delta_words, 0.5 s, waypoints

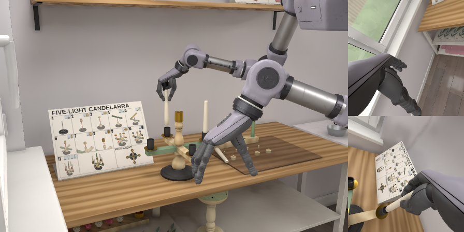R -30 311 1468, -1 100 3, -97 -2 25, 8, tips 15 36 124, 21 59 125, 5 60 125, -12 43 56, -28 41 50. L 115 315 691, 14 97 -18, 98 -16 -11, 96, tips 15 12 123, 26 -105 124, 5 -106 125, -16 -106 122, -40 -102 103. Base. Camera 618, 0 26 97, 100 0 0

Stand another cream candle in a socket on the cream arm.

R right 2 down 4 near 3 tipaway 0 close 8t503525489i499487495m500486493r500500500l500500500 L right 0 tipaway 0 B500500500
